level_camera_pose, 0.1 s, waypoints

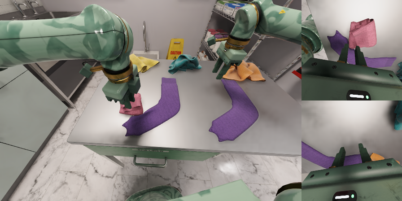R 315 280 402, 1 100 1, 4 -1 100, 41. L -73 276 223, 3 100 8, 30 -8 95, 20. Base. Head -12 50. Camera 1205, 0 77 64, 100 0 0
R579570350501600501504499600041 L482569306503600508530492595020 B500500500 E500500

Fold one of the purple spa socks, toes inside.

R579570350500600501504499600041 L482569306502600508529492595020 B494476500 E499500
